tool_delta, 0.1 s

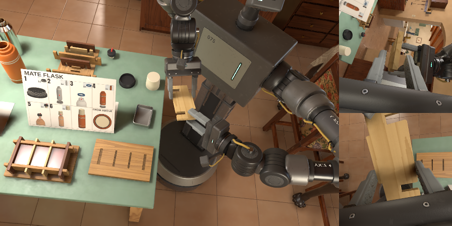R 149 733 498, 13 84 -53, -99 8 -12, 65. L 173 714 403, -65 24 72, -7 -96 27, 32. Camera 1286, 12 86 50, 99 -14 0

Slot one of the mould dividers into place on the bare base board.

R500499500500500500490 L499500518500500500500
